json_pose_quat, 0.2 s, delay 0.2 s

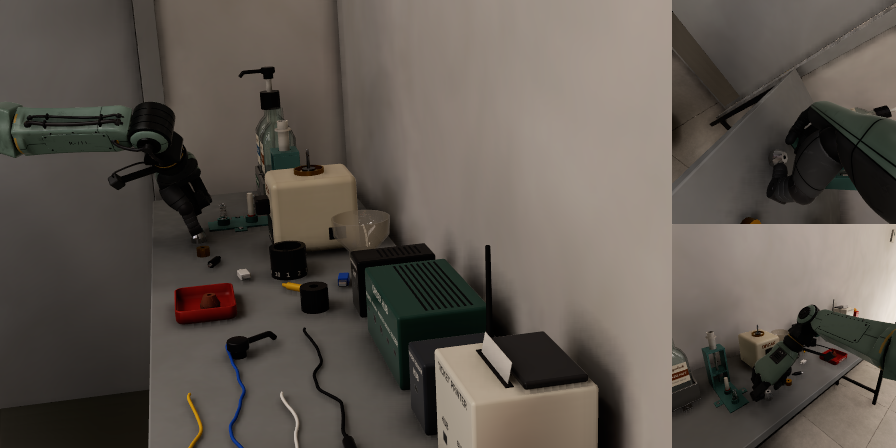R 409 -70 22, 34 -10 -93, 30 95 0, 22, tips 23 28 129, 23 86 130, 8 53 89, -14 49 79. Camera -233 -1767 528, 47 84 -27, 86 -50 -6
{"arm": {"position": [0.409, -0.070, 0.022], "rotation": [0.181, 0.150, 0.972, -0.026], "gripper": 0.022, "thumb": [0.023, 0.028, 0.129], "index": [0.023, 0.086, 0.130], "middle": [0.008, 0.053, 0.089], "ring": [-0.014, 0.049, 0.079]}}

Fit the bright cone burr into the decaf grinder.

{"arm": {"position": [0.416, -0.071, 0.000], "thumb": [0.023, 0.027, 0.129]}}
